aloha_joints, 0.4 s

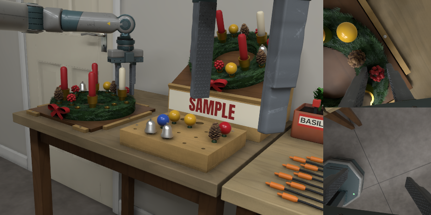R joints -19 125 26 120 -60 77 -140, 456 -393 269, 0 0 -100, 0 -100 0, 128. L joints 82 65 -83 85 -93 89 -64, 610 532 65, 0 -1 -100, 99 11 0, 42. Torso joints 614. Base. Camera 244 -697 358, 38 89 -26, 92 -38 4
[1.427, 1.137, -1.450, 1.480, -1.626, 1.548, -1.119, 0.33, -0.330, 2.176, 0.446, 2.094, -1.045, 1.336, -2.447, 1.00, 0.614, 0.000, 0.000, 0.000]

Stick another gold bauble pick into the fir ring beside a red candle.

[1.449, 1.138, -1.443, 1.490, -1.627, 1.578, -1.111, 0.33, -0.329, 2.175, 0.445, 2.094, -1.045, 1.336, -2.446, 1.00, 0.614, 0.000, 0.000, 0.000]
